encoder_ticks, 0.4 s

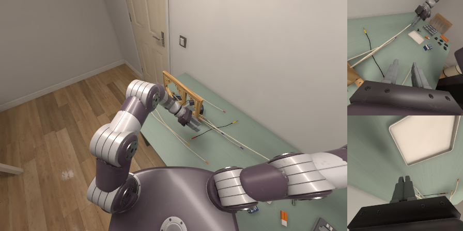R joints 82 50 10 95 -142 -40 36, 199 -561 97, 37 21 -91, -49 87 0, 5. L joints -22 37 30 80 -112 -64 -128, 384 -141 207, -34 -76 -55, -94 27 22, 36. Torso joints 759. Base. Head 0 54. Camera 15 -3 825, 59 0 -81, 0 -100 0
2986,2616,2166,3134,427,1589,2460,5,1802,2465,2393,2963,779,1323,590,36,759,0,0,2048,2047,2663

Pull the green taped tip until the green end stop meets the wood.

2987,2618,2164,3130,424,1586,2462,0,1802,2465,2393,2963,779,1323,590,36,759,0,0,2048,2048,2662
